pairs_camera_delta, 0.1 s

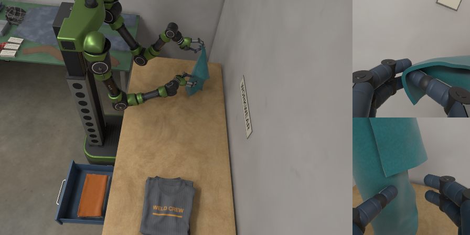R 127 -274 1872, 86 -14 50, 40 78 -48, 34, tips 0 -26 145, 12 25 147, -12 25 147. L 175 -466 1718, 98 14 15, -21 71 67, 0, tips 0 3 141, 12 -8 145, -12 -6 144. Base. Camera 2432, 10 -56 -82

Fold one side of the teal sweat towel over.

R: position x=+15 y=+4 z=+4 rotation rx=-0.1 ry=+0.0 rz=+0.0 grip=+1 thumb thumb_x=+0 thumb_y=+0 thumb_z=+0 index index_x=+0 index_y=-1 index_z=+0 middle middle_x=+0 middle_y=+0 middle_z=+0 | L: position x=+0 y=+0 z=+0 rotation rx=-0.1 ry=+0.0 rz=+0.0 thumb thumb_x=+0 thumb_y=-17 thumb_z=-10 index index_x=+0 index_y=+17 index_z=-8 middle middle_x=+0 middle_y=+15 middle_z=-7
